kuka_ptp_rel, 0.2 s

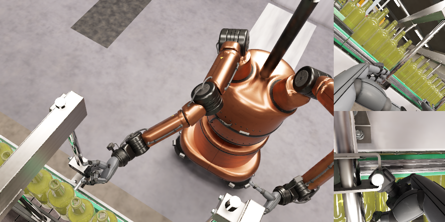R joints -14 85 -70 58 25 -43 -96, 787 -350 998, 59 -64 48, 81 47 -35, 26, tips 12 12 105, 13 65 105, 5 36 64, -9 34 55. L joints 23 42 3 109 -67 -68 106, 568 149 1012, 23 -96 15, -97 -23 1, 81, tips 13 10 103, 18 -89 104, 3 -89 105, -11 -90 102. Torso joints 56. Camera 1018 -32 2102, -46 -17 -87, -51 85 10

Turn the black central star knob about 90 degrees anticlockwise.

R: PTP_REL {A1 0.98, A2 0.14, A3 0.01, A4 -1.49, A5 -0.11, A6 0.31, A7 0.12}
R: GRIP(25.4)
L: PTP_REL {A1 -0.05, A2 0.06, A3 0.01, A4 -0.08, A5 0.03, A6 0.08, A7 0.01}
